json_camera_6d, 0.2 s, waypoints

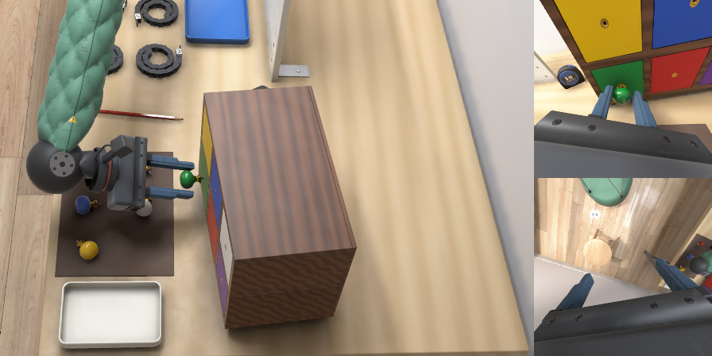R -664 -154 1061, -11 60 80, 78 -44 43, 110. L -132 4 1424, 90 11 43, -1 97 -24, 36. Camera 1222, 10 -60 -80
{"right": {"position": [-0.664, -0.154, 1.061], "rotation": [-0.611, -0.671, 0.421, 0.785, -0.442, 0.435], "gripper": 0.110}, "left": {"position": [-0.132, 0.004, 1.424], "rotation": [0.444, -0.211, -0.871, -0.006, 0.971, -0.238], "gripper": 0.036}}

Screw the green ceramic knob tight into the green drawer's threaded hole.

{"right": {"position": [-0.664, -0.154, 1.062], "rotation": [-0.610, -0.671, 0.422, 0.785, -0.442, 0.434], "gripper": 0.110}, "left": {"position": [-0.132, 0.003, 1.424], "rotation": [0.385, -0.655, -0.650, 0.209, 0.748, -0.630], "gripper": 0.036}}
